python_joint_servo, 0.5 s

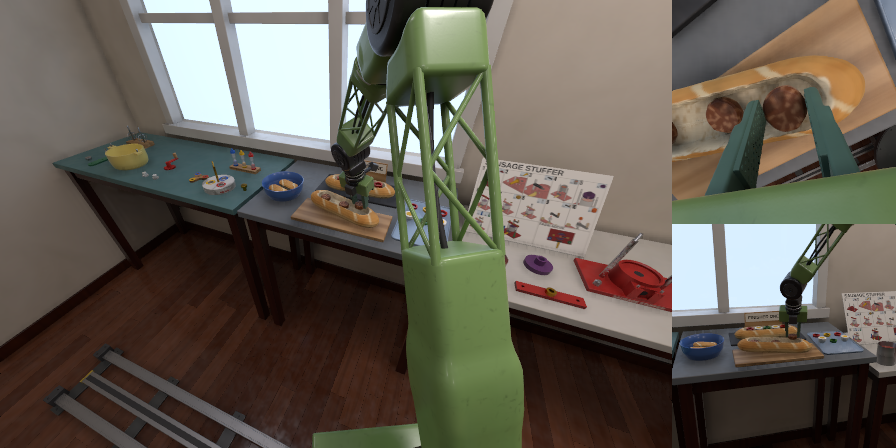R joints -7 30 112 -29 30 75, 816 38 82, 23 -21 -95, -69 -73 0, 37. Torso joints 546. Base. Camera 26 188 620, 78 -6 -62, -7 -100 0
arm.servo_j([-0.128, 0.521, 1.947, -0.504, 0.521, 1.305])
arm.gripper.move(0.037)
torso.move(0.546)
base.move(0.000, 0.000, 0.000)

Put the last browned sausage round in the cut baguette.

arm.servo_j([-0.128, 0.548, 1.963, -0.542, 0.484, 1.349])
arm.gripper.move(0.036)
